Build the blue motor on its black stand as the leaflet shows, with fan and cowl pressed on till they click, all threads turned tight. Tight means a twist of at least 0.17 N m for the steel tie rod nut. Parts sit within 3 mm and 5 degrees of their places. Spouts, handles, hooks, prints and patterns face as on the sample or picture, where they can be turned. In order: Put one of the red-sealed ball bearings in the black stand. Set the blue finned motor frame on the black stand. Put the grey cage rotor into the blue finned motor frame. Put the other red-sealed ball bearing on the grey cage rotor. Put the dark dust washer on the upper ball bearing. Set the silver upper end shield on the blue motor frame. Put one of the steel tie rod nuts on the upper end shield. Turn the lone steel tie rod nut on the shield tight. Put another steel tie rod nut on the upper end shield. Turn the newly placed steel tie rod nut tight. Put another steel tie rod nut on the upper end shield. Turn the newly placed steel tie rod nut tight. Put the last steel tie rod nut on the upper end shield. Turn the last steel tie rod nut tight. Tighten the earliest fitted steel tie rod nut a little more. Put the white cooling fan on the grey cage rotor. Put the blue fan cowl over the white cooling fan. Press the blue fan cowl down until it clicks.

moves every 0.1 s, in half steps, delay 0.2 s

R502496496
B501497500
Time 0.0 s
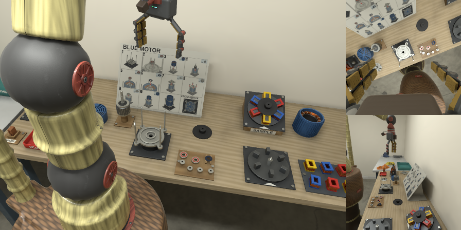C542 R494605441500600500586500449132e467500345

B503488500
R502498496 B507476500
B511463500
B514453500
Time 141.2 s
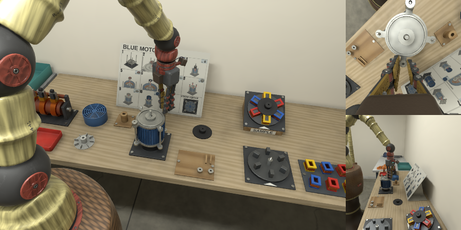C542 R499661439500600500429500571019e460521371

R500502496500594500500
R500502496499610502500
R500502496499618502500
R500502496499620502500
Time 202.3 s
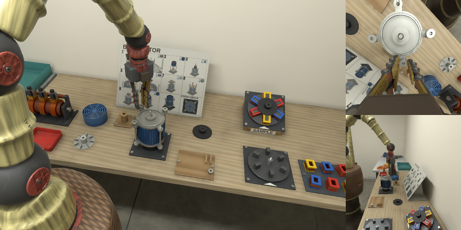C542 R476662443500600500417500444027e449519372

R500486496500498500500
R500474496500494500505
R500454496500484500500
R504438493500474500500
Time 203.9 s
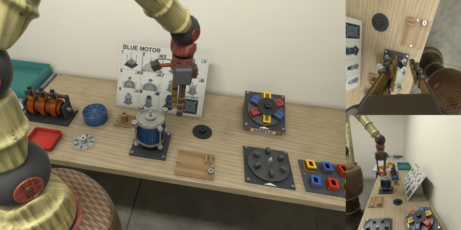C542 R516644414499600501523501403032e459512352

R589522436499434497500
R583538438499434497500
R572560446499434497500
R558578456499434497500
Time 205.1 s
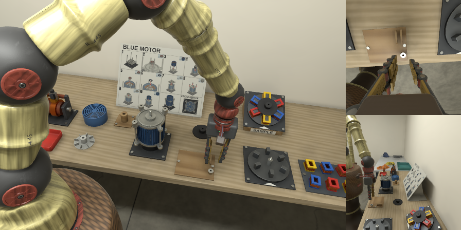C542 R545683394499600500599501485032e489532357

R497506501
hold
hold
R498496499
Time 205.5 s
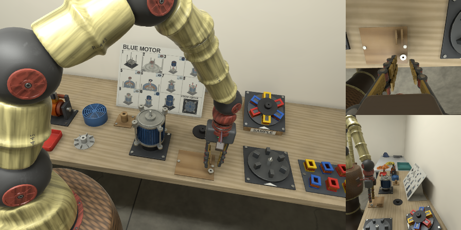C542 R545687394500600500599500487032e490534358

hold
hold
R496496500
hold
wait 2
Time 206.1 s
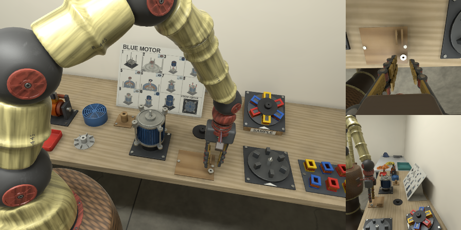C542 R545686394500600500599500486032e490534358

R497506501
R497516501
R497532501
R500540500
R498540499
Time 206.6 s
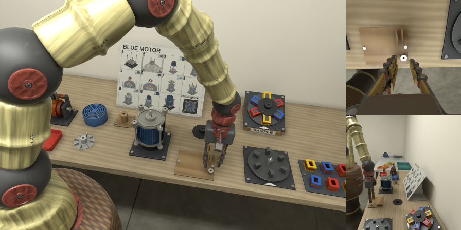C542 R544689394500600500599500486032e492536359

R496530498
R496518498
R498510499
R498504499
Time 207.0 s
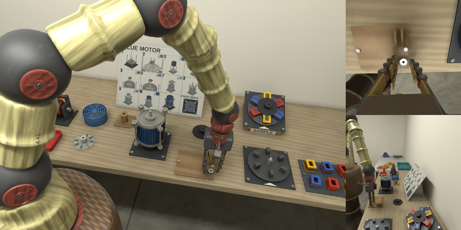C542 R545697394499600500599501486032e495541361

hold
hold
R497496501500500500483
hold
hold
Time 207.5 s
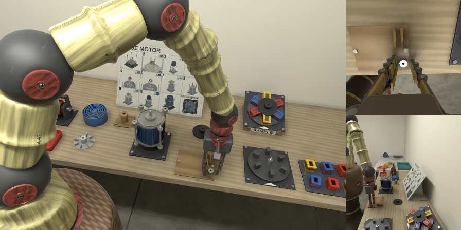C542 R545698394500600500599500486032e495542362

hold
hold
hold
hold
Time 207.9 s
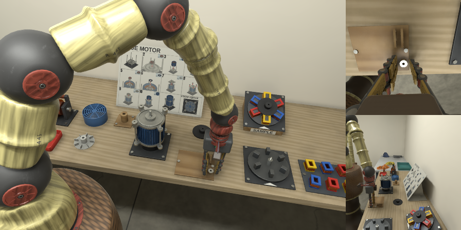C542 R545698394499600500599501486030e495542362

hold
hold
R498498499501500498495
hold
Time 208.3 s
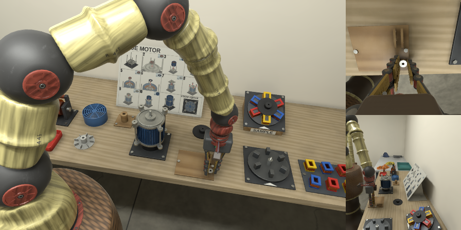C542 R545698394499600500599501486019e495542362

hold
hold
hold
hold
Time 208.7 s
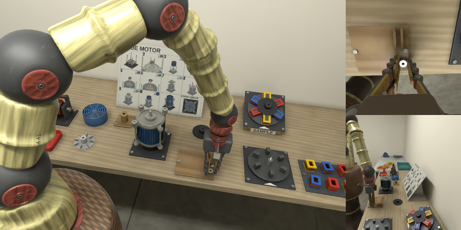C542 R545698394500600501599500486019e495542362

hold
R496486498
R496472498500498500500
R498446499500494500500
R498422499500486500500
R498398499500458500500
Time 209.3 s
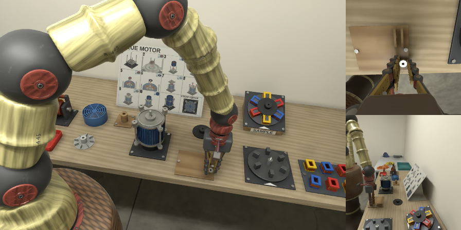C542 R545695394500600501599500487018e493538360

R496384500500428500500
R493378501497410501500
R488378505497404501500
R471384512499402502500
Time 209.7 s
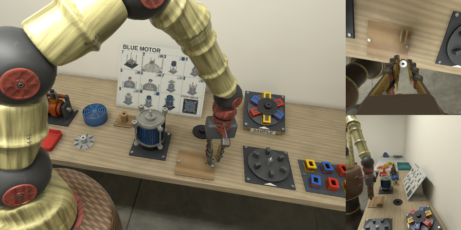C542 R544675394500600501597499522018e483526354

R451394519500404500500
R427414531500404500500
R407438539499404502500
R394464545499404502500
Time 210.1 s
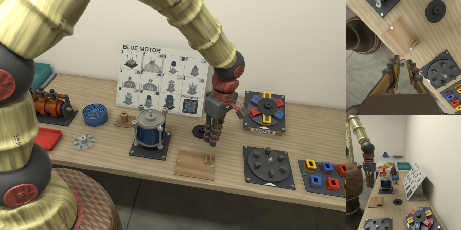C542 R538653397501600501562499578018e469515349

R390482548500404500500
R388494549500402500500
R389498547501404503500
R396508542501410503500
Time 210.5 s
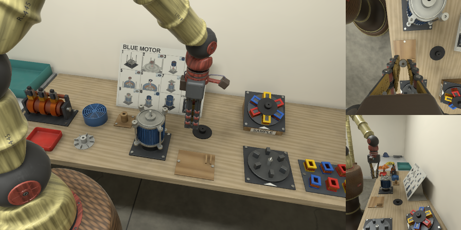C542 R520647405501600500508500600018e460511348

R412518537501422503500
R442534523501442503500
R471542512501464503500
R490540502501484503500
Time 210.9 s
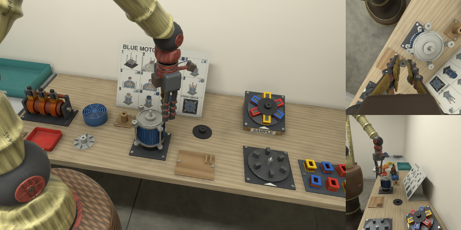C542 R498649415501600500444501583018e451511351

R498528499
hold
R499500497
hold
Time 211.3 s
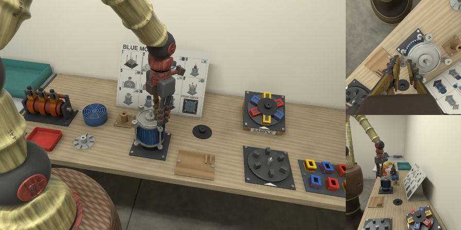C542 R496657416500600500435500576018e453513354

hold
hold
hold
R502498496
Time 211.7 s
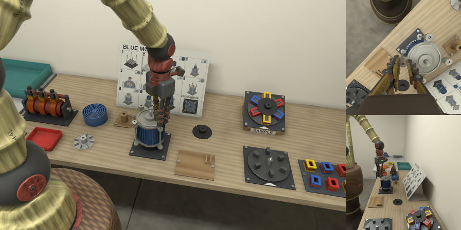C542 R495657416500600500435500576018e453513354

hold
R502498496
hold
hold
hold
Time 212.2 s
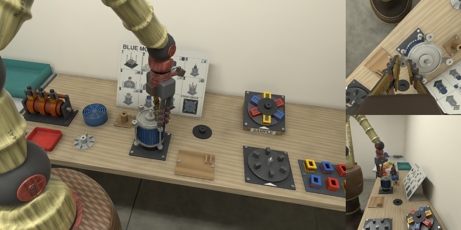C542 R496657416500600500435500576018e454513354

R499498497
R499502497
R500506496
R500508496
R499508497
R499508497
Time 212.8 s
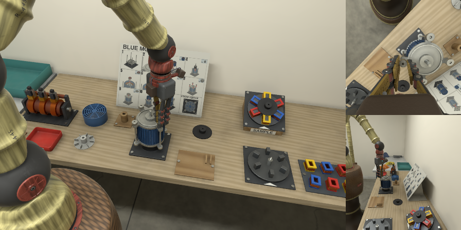C542 R496658415500600500435500576018e454513355

R499508497
R499506497
R499506497
R501506498
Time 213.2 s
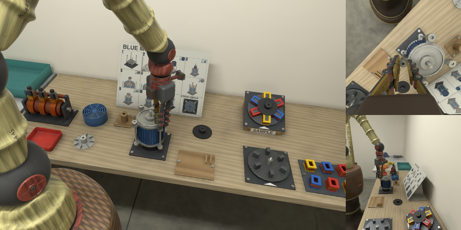C542 R496660415500600500435500576018e455514356

R501504498
hold
hold
R501502498500530500500
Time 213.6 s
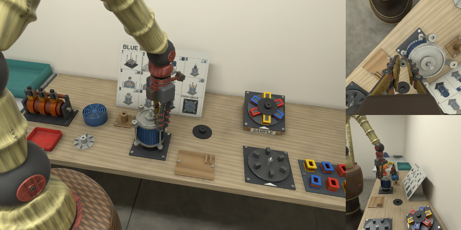C542 R496661415500600500435500576018e455515357

R501502498500564500500
R499502497500594500500
R500502496500610500500
R500502496500618500500
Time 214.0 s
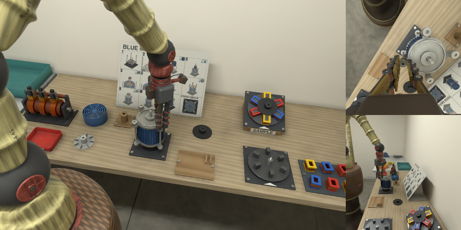C542 R496661416500600500467500594018e455515357

R500502496500620500500
R500502496500620500500
R500502496500620500500
R500502496502620501500
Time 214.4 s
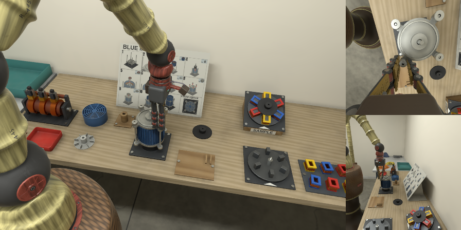C542 R496661416500600500547500588018e455515357

R500502496502620501500
R500502496501620503500
R497502496499620502500
R497502496499620502500
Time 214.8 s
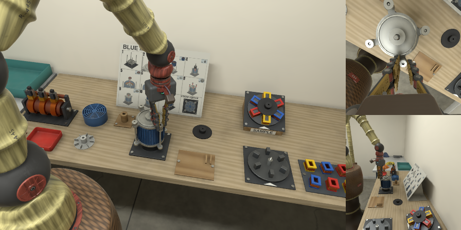C542 R496661416500600501597499524018e455515356

R497502496499620502500
R497502496501620503500
R497502496502620501500
R497502496502620501500
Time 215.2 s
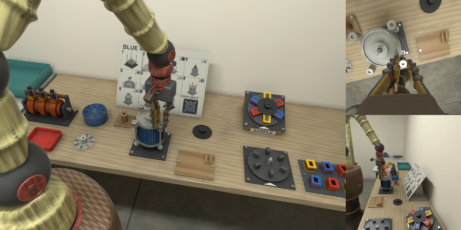C542 R496661415500600500583500445018e455515357

R498502499500620500500
R498502499501620503500
R498502499502620501500
R498502499502620501500
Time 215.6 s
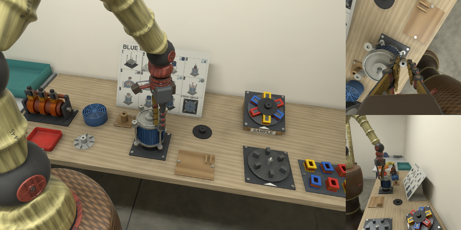C542 R496661415500600500515500401018e455515357

R498502499500618500500
R500502500502606501500
R500502500502586501510
R500502500502552501507
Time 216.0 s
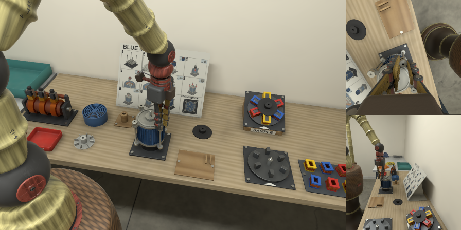C542 R496661415500600500440500420018e455515357

hold
hold
hold
hold
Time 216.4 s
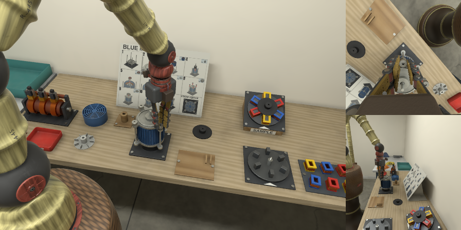C542 R496662415500600500423500436020e456515357

R499496497500496500500
R498494495500470500500
R500496496501438498500
R501496498501408498500
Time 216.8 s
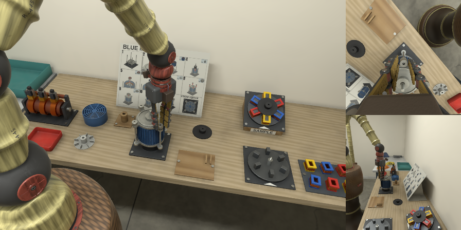C542 R496662416500600500428500430026e455515357

R501498498500392500500
R499496497500384500500
R499498497500382500500
R499496497500380500500
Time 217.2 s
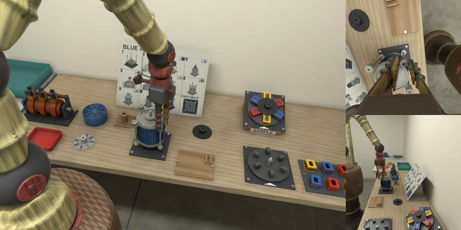C542 R496662416500600500491500400026e455515357

R499496497500380500500
R501496498501382498500
R502498496501382498500
R502498496500382500500
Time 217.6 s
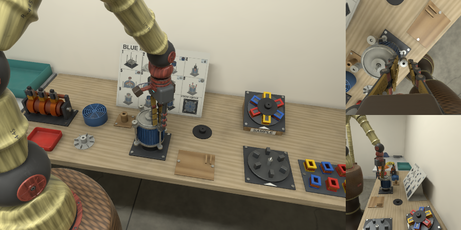C542 R496662416500600500568500427026e455515357

R499496497500382500500
R501496498500382500500
R499496497501380498500
R501496498501380498500
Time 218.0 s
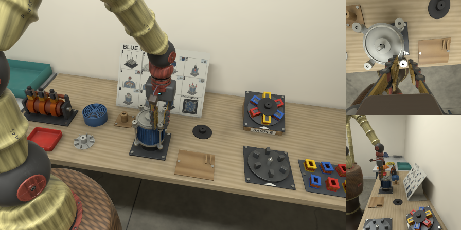C542 R496662416500600500600500501026e455515357

R499496497501382498500
R499496497498382499500
R499498497500382500500
R501498498500382500500
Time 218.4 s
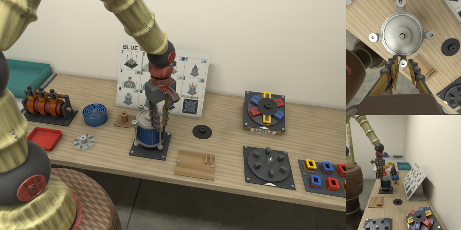C542 R496661415500600500566500575026e455515357

R501498498500382500500
R501496498501380498500
R499496497501384498500
R499496497500396500500
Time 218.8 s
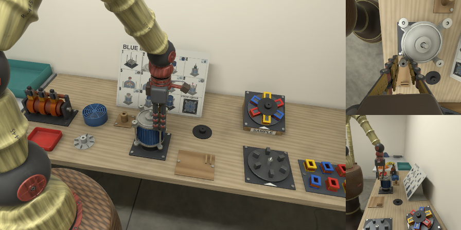C542 R496662416500600500489500599026e455515357

R499496497500416500500
R501496498500450500500
hold
hold
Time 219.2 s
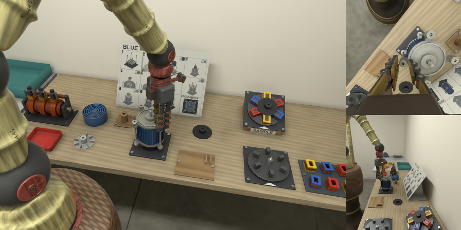C542 R496661416500600500436500577026e455515357

R499498497502500501489
hold
R501498498500500500500
R501496498
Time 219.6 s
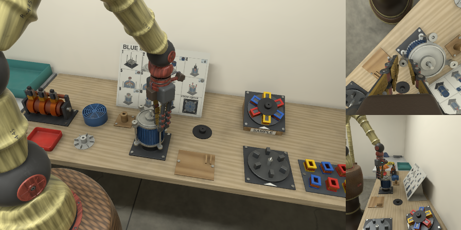C542 R496661416500600501435499576026e455515357

hold
hold
hold
hold
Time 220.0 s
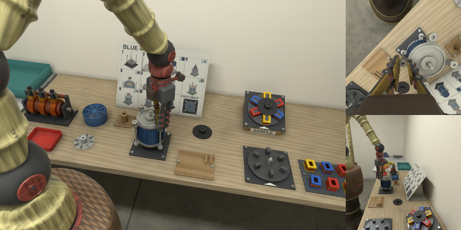C542 R496661416500600500435500576019e455515357

R500496496500506500500
R500496496500532500500
R500496496500562500500
R500496496500590500500
R499496497500608500500
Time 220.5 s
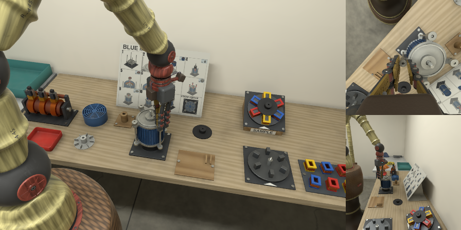C542 R496661416500600500446500584018e455515357

R499496497500618500500
R499496497502618501500
R499496497502618501500
R499496497502618501500
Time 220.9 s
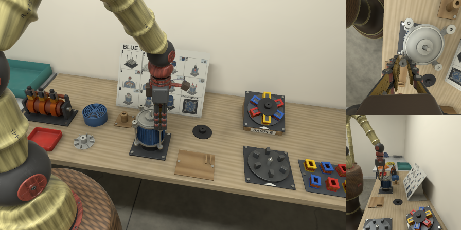C542 R496662416500600500518500598018e455515357

R499496497499620502500
R499496497501620503500
R499496497502618501500
R498496499500618500500
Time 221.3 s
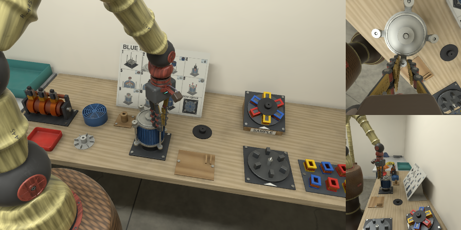C542 R496662415500600500585500552018e455515357

R498496499500618500500
R498496499502620501500
R498496499502620501500
R498496499502618501500
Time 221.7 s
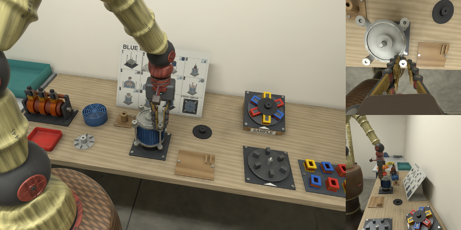C542 R496662415500600500596500473018e455515357

R500496500502618501500
R500496500502618501500
R500496500502618501500
R500496500502620501500
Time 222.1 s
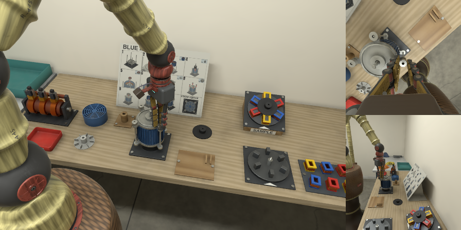C542 R496662415500600500544500410018e455515357

R500496500502620501500
R500496500502616501500
R500496500502604501500
R501496498500584500510
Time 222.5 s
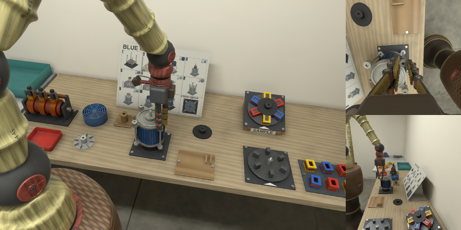C542 R496662415500600500463500407018e455515357

R501496498500550500507
hold
hold
R501498498500500500500
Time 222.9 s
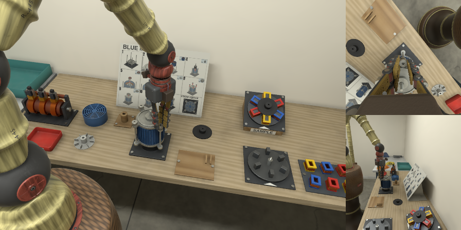C542 R496662415500600500423500436019e455515357

hold
hold
hold
hold
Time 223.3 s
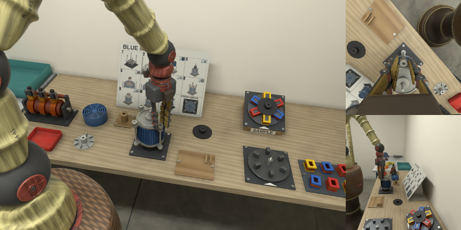C542 R496662416500600500423500436026e456515357

hold
R499496497501470498500
R499496497501436498500
R499496497500406500500
R499498497500390500500
